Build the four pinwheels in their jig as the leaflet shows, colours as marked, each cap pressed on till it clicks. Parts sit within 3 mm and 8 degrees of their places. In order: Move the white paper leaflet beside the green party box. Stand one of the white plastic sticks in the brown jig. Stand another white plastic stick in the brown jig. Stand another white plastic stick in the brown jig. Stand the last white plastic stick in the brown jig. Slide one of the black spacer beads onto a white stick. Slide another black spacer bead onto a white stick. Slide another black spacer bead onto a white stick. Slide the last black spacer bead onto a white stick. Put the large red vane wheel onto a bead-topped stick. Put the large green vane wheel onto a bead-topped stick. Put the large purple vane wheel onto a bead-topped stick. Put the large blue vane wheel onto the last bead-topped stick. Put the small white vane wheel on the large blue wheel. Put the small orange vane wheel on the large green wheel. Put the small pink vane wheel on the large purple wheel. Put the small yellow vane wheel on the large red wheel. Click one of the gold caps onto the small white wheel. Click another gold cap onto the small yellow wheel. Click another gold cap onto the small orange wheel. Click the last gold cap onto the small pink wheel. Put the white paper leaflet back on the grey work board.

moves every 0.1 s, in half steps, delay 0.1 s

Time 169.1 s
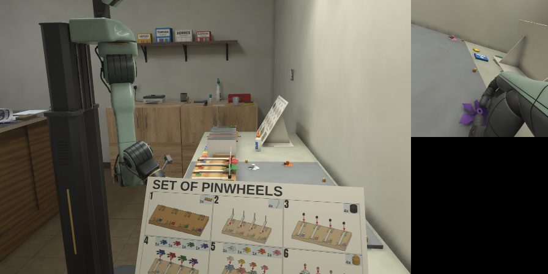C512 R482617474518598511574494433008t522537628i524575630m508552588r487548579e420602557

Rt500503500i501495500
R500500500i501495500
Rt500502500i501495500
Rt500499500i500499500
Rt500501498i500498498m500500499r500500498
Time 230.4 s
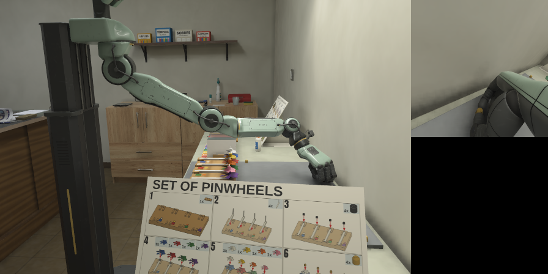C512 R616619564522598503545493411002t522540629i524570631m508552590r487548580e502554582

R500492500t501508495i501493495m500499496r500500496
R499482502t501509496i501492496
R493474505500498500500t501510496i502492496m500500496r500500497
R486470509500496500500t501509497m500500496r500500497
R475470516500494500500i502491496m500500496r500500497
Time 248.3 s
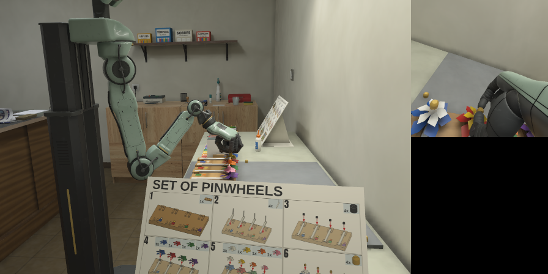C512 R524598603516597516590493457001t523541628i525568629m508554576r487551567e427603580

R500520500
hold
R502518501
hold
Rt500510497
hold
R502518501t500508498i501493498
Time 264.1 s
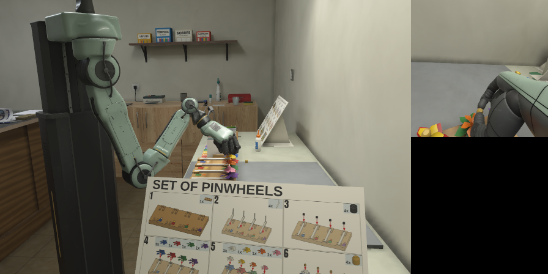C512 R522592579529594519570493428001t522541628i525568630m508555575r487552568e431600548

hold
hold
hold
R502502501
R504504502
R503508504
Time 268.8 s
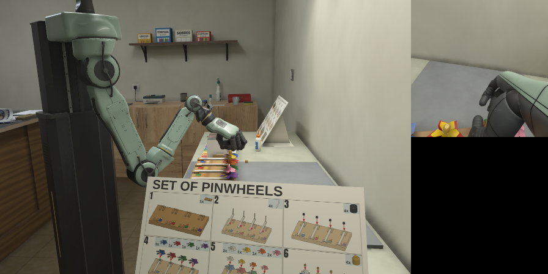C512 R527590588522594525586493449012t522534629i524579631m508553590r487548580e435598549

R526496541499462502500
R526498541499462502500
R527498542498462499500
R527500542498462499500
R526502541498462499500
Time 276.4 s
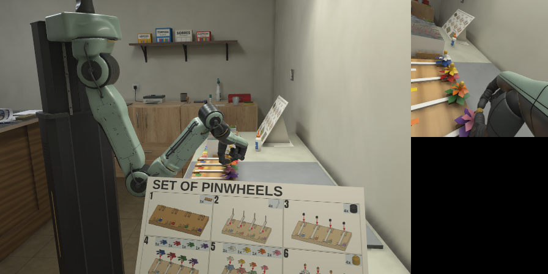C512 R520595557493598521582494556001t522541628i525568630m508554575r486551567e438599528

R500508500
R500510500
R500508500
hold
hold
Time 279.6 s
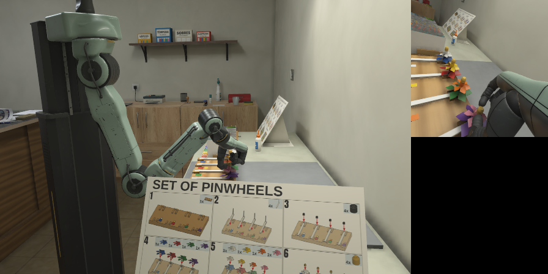C512 R520599557494598521582493557013t523533628i524578629m508553579r487550571e435600528

R503466499t499497501m500500507r500499506
R509452500m500500507r500499506
R525448500
R541448499
R558448497
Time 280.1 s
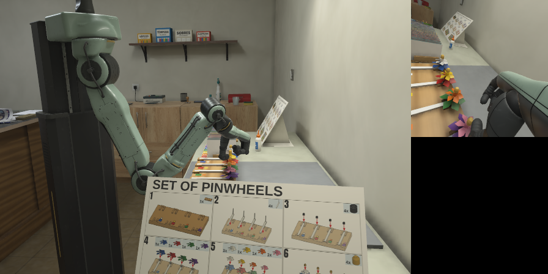C512 R524588557494598521582492557021t522528629i523584630m508553589r487549579e443597528

R570448497m500500501
R570454497
R561462496
R547476498
R533490497
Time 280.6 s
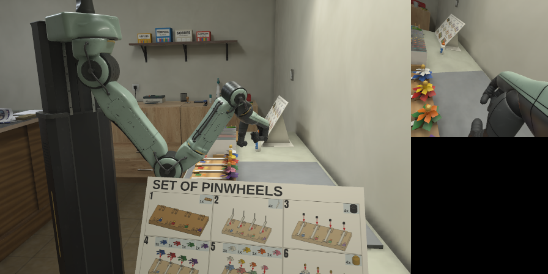C512 R541576556493598521582493557021t522528629i523584630m508553590r486549579e464587526

R519502499
R507510499
R503510499
hold
hold
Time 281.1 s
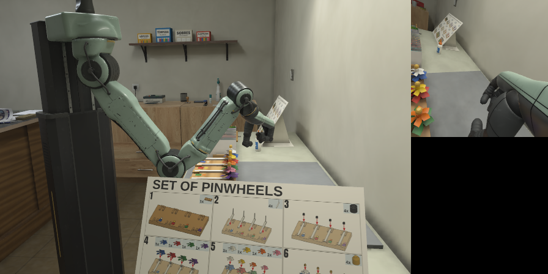C512 R545577556494598521582493557021t522528629i523584630m508553590r486549579e467585526

hold
Rt500500502i500501503m500500501
Rt501494510i499510512m499501513r500498506
Rt501480519i501525519m498514538r499502531
Rt501467517i502533515m497548555r498526558
Rt498467509i505527507m498563546r497569558
Rm499552522r498569536
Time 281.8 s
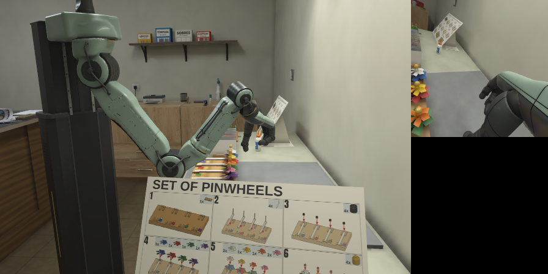C512 R545577556494598521582493557075t523503649i524615650m506579639r485558625e466585526

Rt497491499i503506499m500527503r500548509
Rt498496499i501503499m500515499r500522498
hold
Rt499501500i500498500m500499500r500502499
R498494499500502500500t500506501i500493501m500491500r500495500
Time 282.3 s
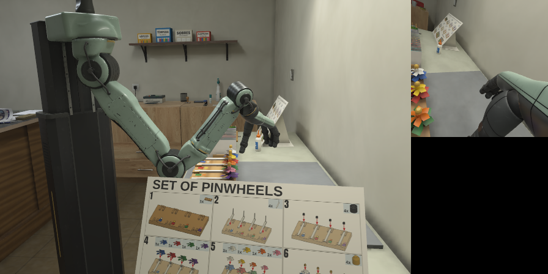C512 R545577556494598521582493557115t520487648i527625649m505625650r484625645e466585526

R499486497t500509501i500490501m500488500r500491500
R499478486499508497500t500510500i500489500m500489500r500490500
R498474470499514497500t500510500i500490500m500489500r500489500
R495476454500522496500t500511500i500490500m500489500r500489500
R494480440500528496500t500511500i500490500m500489500r500489500
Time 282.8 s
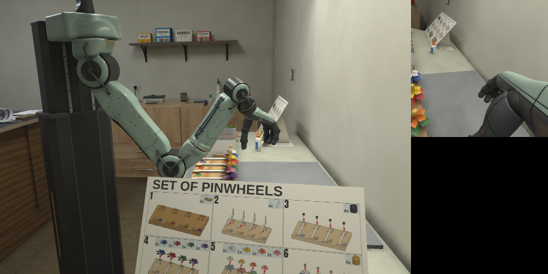C512 R545572552498598521586491550089t520501648i527610650m505607650r484611645e467585525

R489486431500532496500t500512500i500489500m500489500r500489500
R490486425498536495500t500511500i500489500m500489500r500489500
R490488422498536495500t500511500i500489500m500488500r500489500
R490486422497536496500t500511500i500489500m500488500r500489500
R488486421497538496500t500510500i500489500m500495500r500489500
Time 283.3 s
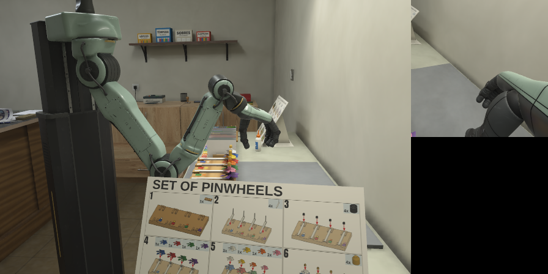C512 R543567531510597520597486519054t520518649i527593650m505590650r484594645e462588519

R488488421496538495500t500509500i500495500m500496500r500495500
R488488421496536495500t500502500i500496500r500496500
R488486421495536497500t500503500
R487486423495538497500t500501500i500498500
R487486423495538497500t500499500
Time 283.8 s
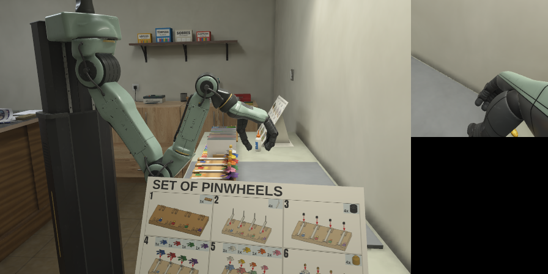C512 R540564509519597512597483485038t520526649i527584650m505584650r484585645e459589515

R485486422495538497500t500502500
R485486422495538497500
R487486423494538499500
R487484423494538499500
R486484424494538499500
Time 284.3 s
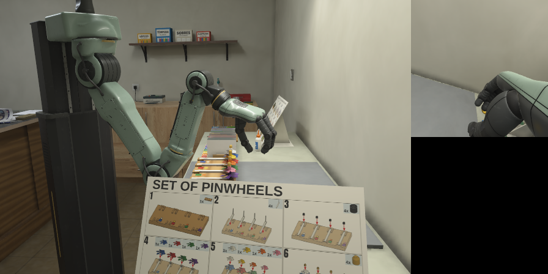C512 R536560487524597501585479452036t520528649i527583650m505584650r484585645e458588511

R484486424494538499500
R484486424493536501500
R484484424493536501500
R485484422493538501500
R487484423493538501500
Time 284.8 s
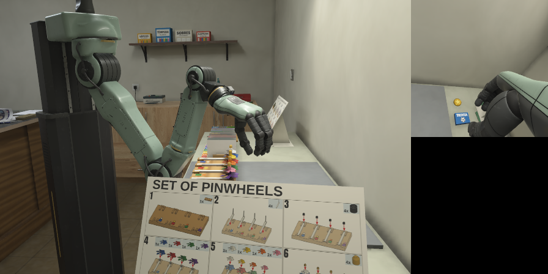C512 R531555466523596488563475427036t520529649i527583650m505584650r484585645e461586507

R486484424493538501500
R484484424492538502500
R485484422492538502500
R487486423494538503500
R487486423495538502500
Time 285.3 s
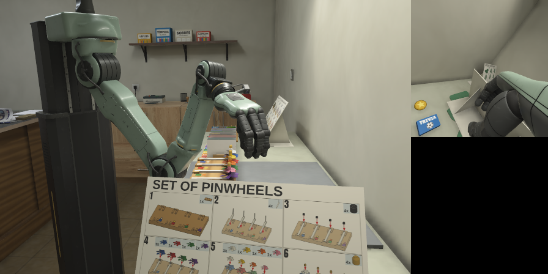C512 R526551444516596476534472410036t520529649i527583650m505584650r484585645e466581502

R485486422494538503500
R485486422494538503500
R487486423494538503500
R488488425494536503500
R488488430494534503500
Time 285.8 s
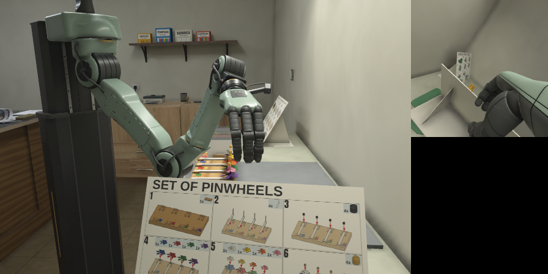C512 R522547422503595468501468405036t520529649i527583650m505584650r484585645e471574494

R488492437495530504500
R492496448496522503500
R495502463496514503500
R496506478497510501500
R499506488
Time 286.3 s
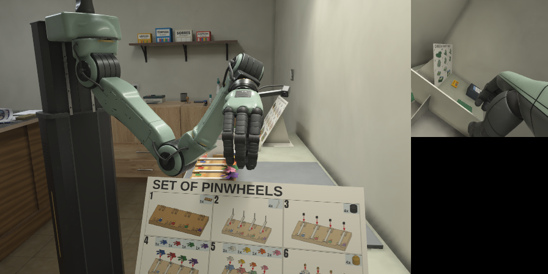C512 R518547408493594466481466408036t520529649i527583650m505584650r484585645e474567488

R500502496
hold
hold
R499504497
R499510493
R499522486
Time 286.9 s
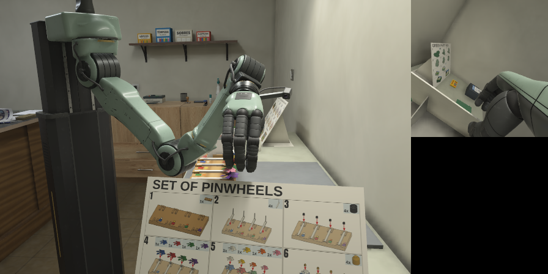C512 R518547407493594466480465408036t520529649i527583650m505584650r484585645e474567487

R497532480
R494542474499500502500
R494548469
R494550469
R495548472t500501500i500498500m500498500r500498500
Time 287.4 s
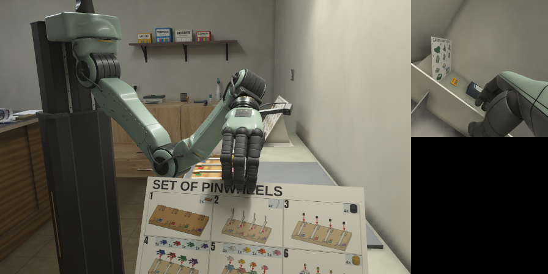C512 R517557401492594466481465409036t520529649i527583650m505584650r484585645e470570486

R494542477t500505500i500495500m500495500r500495500
R495536479r500495500
R497526485t500505500i500495500m500495500r500495500
R498520487t500504500i500495500m500495500r500495500
R498514492t499504500i500495500m500495500r500495500
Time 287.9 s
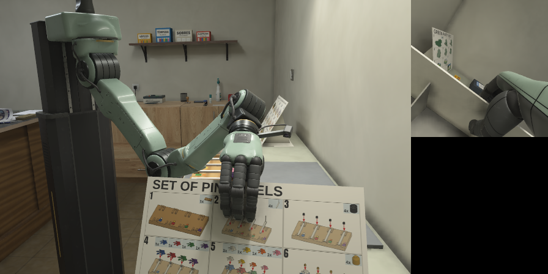C512 R516567395492594466481465408027t520533649i527579650m505579650r484580645e466574486

R498510495t499504500i500495500m500495500r500495500
R499504497500500500500t500504500i500495500m500495500r500495500
Rt500504500i500495500m500495500r500495500
Rt500504500i500494500m500495500r500495500
Rt500505500i500494500m500495500r500495500
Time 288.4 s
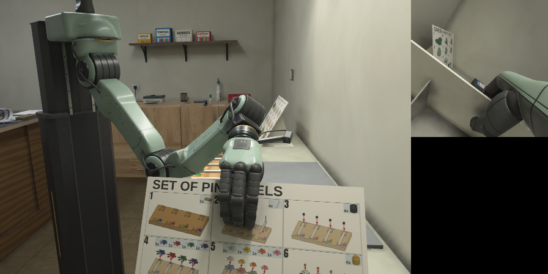C512 R516570393492594466480465408012t520539649i527570650m505571650r484572646e465574486

Rt500505500i500494500m500495500r500495500
Rt500505500i500495500m500495500r500495500
Rt500505500i500499499m500495500r500495500
Rt500501500i500498499m500499500
Rt501508497i500493497m500498498r500496499
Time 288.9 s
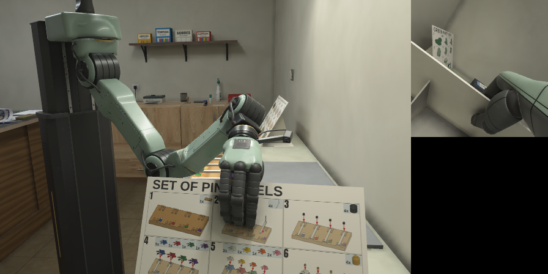C512 R516570393492594465480465409001t520545649i527565651m505565651r484564646e465574486

Rt502517494i500488496m500495497
Rt502523490i499485494m501493496r500496498
R501500498t502522491i499486495
R499496493t502522491
R496490482
R495486472m500495498r501497499
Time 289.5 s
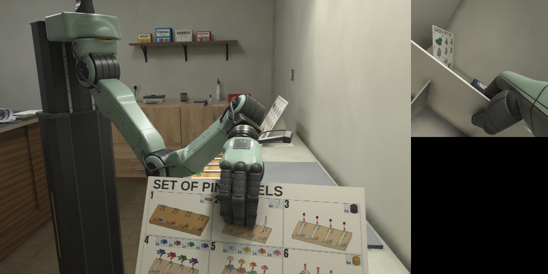C512 R516570392492594465481465408000t520546648i527563650m506563649r483562645e465574485

R492482464
R492480464
R494484474
R496484482
R498480492
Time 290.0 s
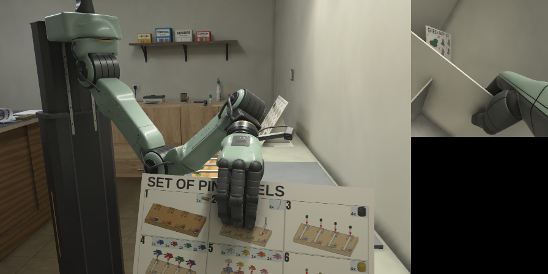C512 R514566384492594466481465408000t520546648i527563650m506563649r484562645e465570480

R498472499
R499462502
R500452500
R500446500
R500444500
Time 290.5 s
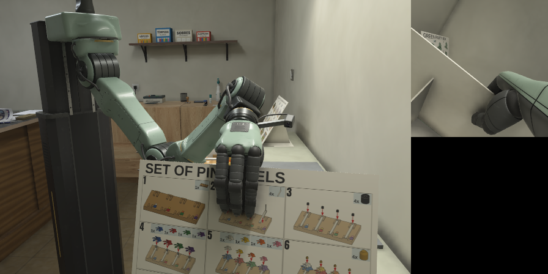C512 R514558383492594466480465409000t520547648i527563650m506563649r484562645e468566477

R499448502
R499458502
R500472500
R500484500
R500492500
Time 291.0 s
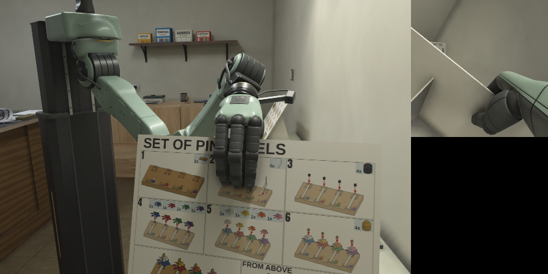C512 R514546383492594466480465409000t520547648i527563650m506563649r484562645e471560474

hold
hold
hold
R501494503i499485494m500496498r500497499
R502488505
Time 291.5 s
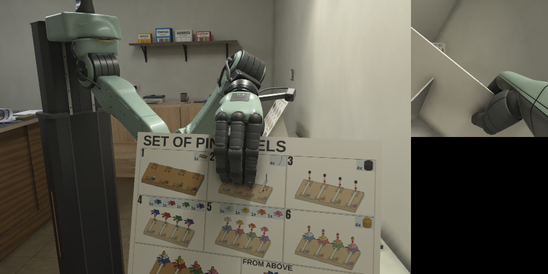C512 R514545383492594466480465409000t520547648i527563650m506563649r484562645e471559474

R505480512500498500500
R507478520500494500500
R512478533501490498500
R517482548501488498500
R522486560500484500500
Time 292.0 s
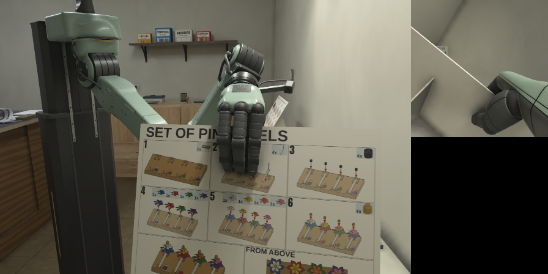C512 R516541387494594465484465408000t520546648i527563650m505563649r484561645e473559475

R528490570500480500500
R532494581502476501500
R536494590502474501500
R539494596500474500500
R540494599500472500500
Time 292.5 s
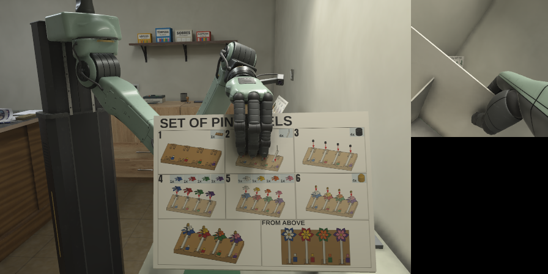C512 R524539407501594465503465406000t520546648i527563650m505563649r484561645e475564485

R539496600502472501500
R538498598502472501500
R538498598502472501500
R540496599503472499500
R542498600503470499500
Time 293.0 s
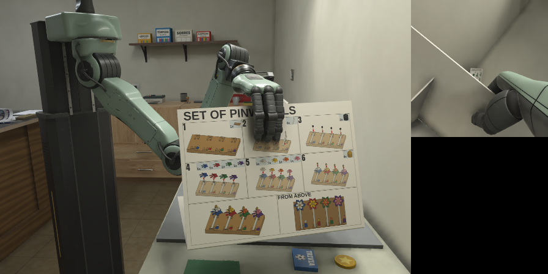C512 R535538434510593466527464411000t520546648i527563651m505563649r484561645e477569498

R540500599500472500500
R540498599500472500500
R540498599502472501500
R538500598503470499500
R539500596501472498500
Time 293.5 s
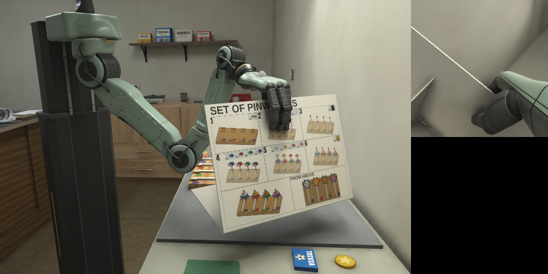C512 R547538462519594470550465421000t520546648i527563651m505563649r484561645e480572510

R539498596500472500500
R540498599502472501500m500497499r501497498
R540498599503472499500
R539500596501472498500
R538500595501472498500
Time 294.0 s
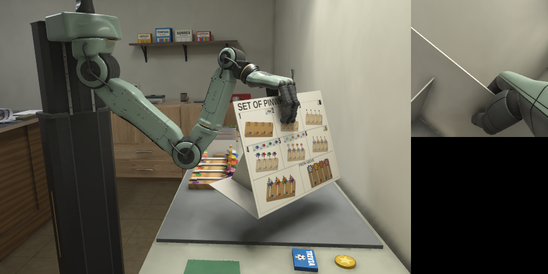C512 R558538489526594476569465437000t520546648i527563651m505563650r484561645e481572522

R538500598502470501500
R539498596500470500500m500497498r500498499
R539500596501472498500
R538502595503474499500
R536500590503474499500
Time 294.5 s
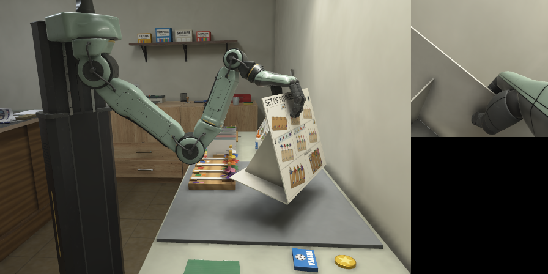C512 R570539516531594484584465458000t520546648i527563651m505563649r484561645e483571532

R534500581501476498500
R529500572501478498500
R525502563500480500500
R520504552501484498500
R515506540501488498500
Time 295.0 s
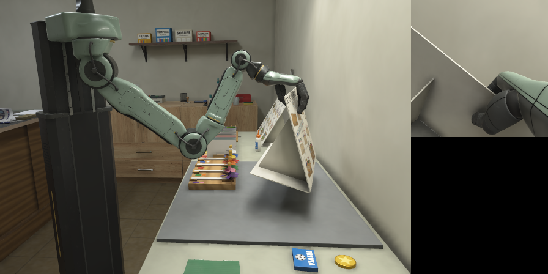C512 R579540538534594491591465477000t520547648i527563651m505563649r484561645e484569540

R512508529501492498500
R507506517500494500500
R502506508
R501502503
hold
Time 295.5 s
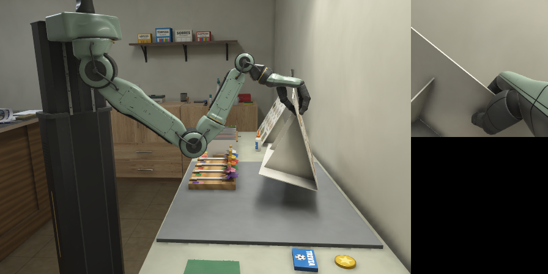C512 R582542545535594493592465484000t520546648i527563651m505563649r484561645e484569542

hold
R496502498503500499500
R496508498
R496516498500498500500
R497524501
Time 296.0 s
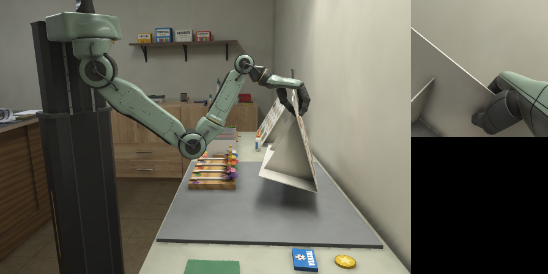C512 R582543545535594495592465483000t520547648i527563651m505563649r484561645e483570541

R498534499
R500540500
R500540500t501522492i499484493
R497538501
R498532499
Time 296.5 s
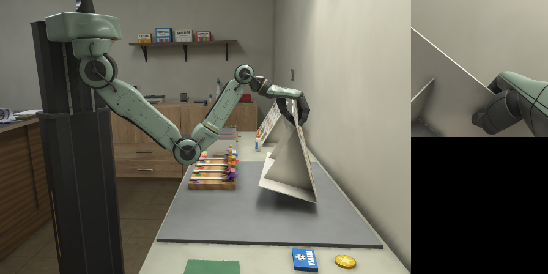C512 R582553545535594494592465484000t520547648i527563651m505563649r484561645e478575540

R498530499
R500524500
R499520502
R497514501
R496510500
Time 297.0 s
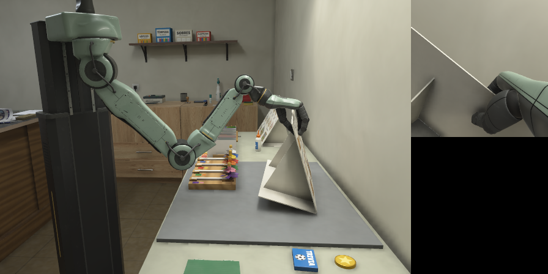C512 R582561545535594495592465484000t520547648i526563650m505563649r484561645e473580540

R488508501
R480510503
R475514505
R473516504
R477516501
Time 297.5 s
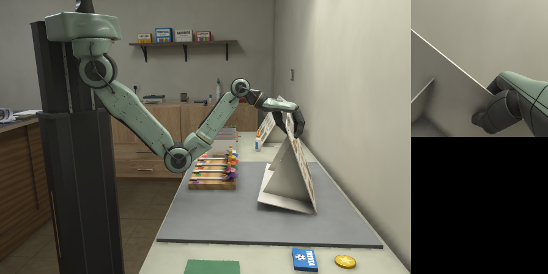C512 R578564546535593494592464484000t520547648i526563650m505563649r484561645e469583540

R481514501
R487514500
R489512499t501522491m501498499r500499500
R492510498
R496508498
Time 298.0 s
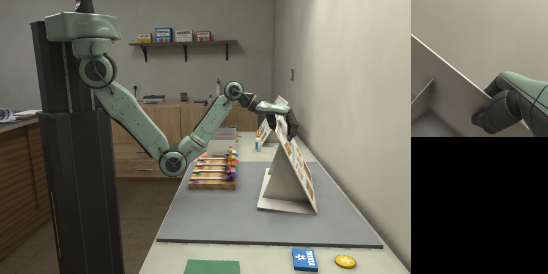C512 R572566547535593494592464484000t520546649i526563650m505563649r484561645e465586540

hold
hold
R501498498500500500500
hold
hold
R500500500
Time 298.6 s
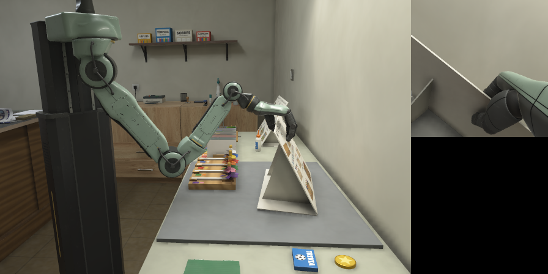C512 R572567547536593494592464484000t520546648i526563650m506563649r484561645e464586540

hold
R500498500
hold
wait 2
R500504500t500517494i500488496m500498500
R501508498t500506498i500496499m500499500
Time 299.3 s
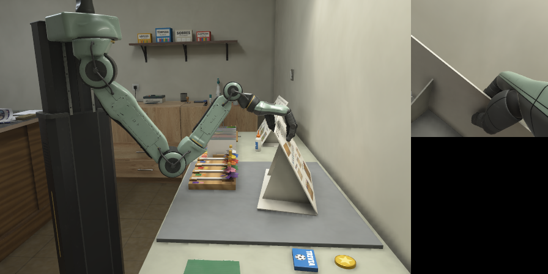C512 R572567547536593494592464484000t520546648i526563650m506563649r484561645e464586540

R501508498501500503500t500499500i500501500m500501500r500501500
hold
Rm500502500r500502500
Rt500500499i500501500m500502500r500502500
R497496501t500498500i500503500m500503500r500504500
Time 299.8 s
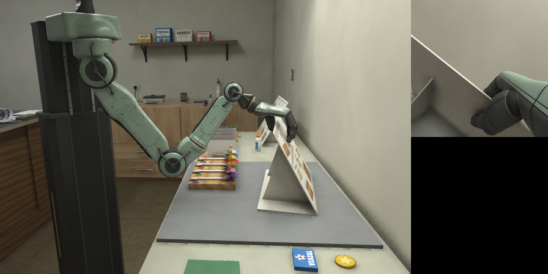C512 R572568547535594495592465484002t520544649i527565651m506564649r484562645e464586540

R493490501t500494499i500510499m500507500r500509500
R490480502t500490499i500513500m500510500r500513500
R487472502t500487499i500513500m500512501r500513500
R480464503t500486500i500511500m500512501r500514501
R475454505t500493501m500509501
